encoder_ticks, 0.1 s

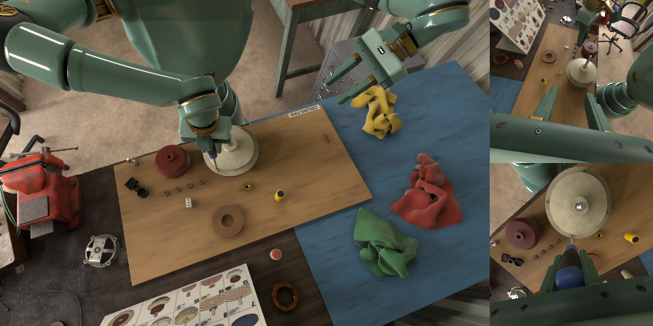R joints 125 18 -119 98 136 -80 115, 478 -67 225, 0 0 -100, 39 92 0, 29. L joints 84 57 -51 92 156 -109 -16, 501 238 359, -1 -71 -70, -100 1 0, 45. Torso joints 292. Base. Camera 770 -78 801, -36 13 -93, 34 94 0
3471,2248,694,3165,3594,1134,3361,29,3009,2698,1467,3096,3818,804,1870,45,292,0,0,2048

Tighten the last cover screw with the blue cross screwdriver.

3414,2277,769,3167,3565,1057,3063,19,3009,2698,1467,3096,3818,804,1870,45,292,0,0,2048
